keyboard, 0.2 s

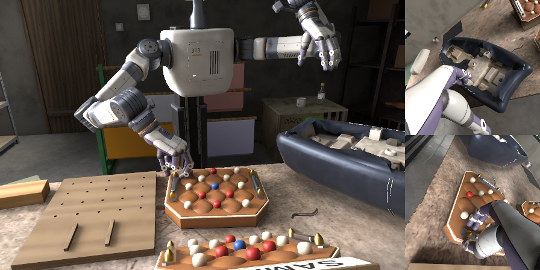R -85 381 700, 0 100 0, 99 0 -17, 26, tips 15 26 125, 24 67 125, 7 68 125, -10 40 63, -22 40 57. L 343 126 912, 0 100 0, -38 0 92, 96, tips 15 12 123, 21 -106 124, 4 -106 125, -13 -107 122, -28 -104 102. Base. Camera 436, -1 36 93, 100 2 0

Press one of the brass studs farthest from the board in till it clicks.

R> r3 x2 thumb 0 2 0 middle 0 -2 1 little 0 0 1
